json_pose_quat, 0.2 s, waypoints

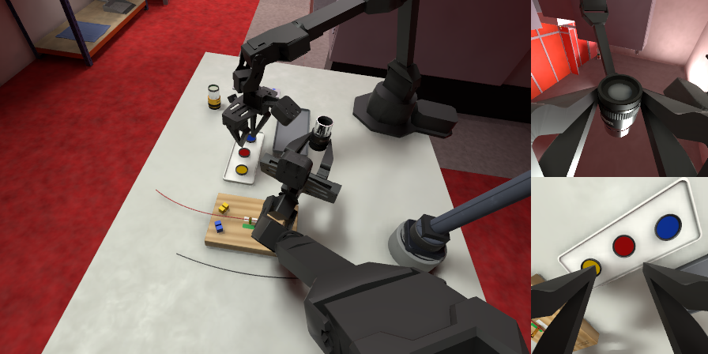R 412 -136 68, -1 6 -100, -33 -94 -5, 46. L 252 -74 172, -20 -94 30, 98 -20 0, 37. Camera 270 367 552, 11 -64 -76, -96 -27 9
{"right": {"position": [0.412, -0.136, 0.068], "rotation": [0.027, -0.985, 0.168, 0.009], "gripper": 0.046}, "left": {"position": [0.252, -0.074, 0.172], "rotation": [0.507, 0.461, 0.374, -0.625], "gripper": 0.037}}

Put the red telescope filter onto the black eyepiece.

{"right": {"position": [0.417, -0.138, 0.049], "rotation": [0.026, -0.994, 0.110, 0.006]}, "left": {"position": [0.252, -0.073, 0.172], "rotation": [0.509, 0.460, 0.370, -0.626], "gripper": 0.028}}
